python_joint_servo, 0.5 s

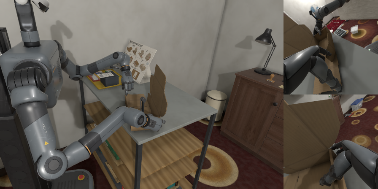R joints 9 39 -26 116 36 -49 93, 583 -110 872, 17 85 -50, 87 -37 -33, 69, tips 18 -10 121, 29 105 124, 6 44 75, -13 40 67. L joints 14 41 -5 116 78 -93 -43, 488 214 884, -1 -1 -100, -17 98 -1, 71, tips 17 13 122, 29 -105 124, 6 -44 75, -13 -41 67. Torso joints 620. Base. Camera 306 -894 1447, 23 86 -46, 97 -23 5
right.servo_j([0.153, 0.686, -0.455, 2.021, 0.620, -0.846, 1.625])
right.gripper.move(0.069)
right.move_thumb(0.018, -0.010, 0.121)
right.move_index(0.029, 0.105, 0.124)
right.move_middle(0.006, 0.044, 0.075)
right.move_ring(-0.013, 0.040, 0.067)
left.servo_j([0.248, 0.714, -0.094, 2.027, 1.359, -1.628, -0.759])
left.gripper.move(0.071)
left.move_thumb(0.017, 0.013, 0.122)
left.move_index(0.029, -0.105, 0.124)
left.move_middle(0.006, -0.044, 0.075)
left.move_ring(-0.013, -0.041, 0.067)
torso.move(0.620)
base.move(0.000, 0.000, 0.000)

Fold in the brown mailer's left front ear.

right.servo_j([0.136, 0.680, -0.461, 2.000, 0.614, -0.802, 1.599])
right.gripper.move(0.053)
right.move_thumb(0.008, -0.006, 0.122)
right.move_index(0.029, 0.106, 0.123)
right.move_middle(0.006, 0.043, 0.075)
left.servo_j([0.379, 0.663, -0.197, 1.931, 1.306, -1.599, -0.718])
left.gripper.move(0.070)
left.move_thumb(0.017, 0.012, 0.122)
left.move_index(0.029, -0.106, 0.123)
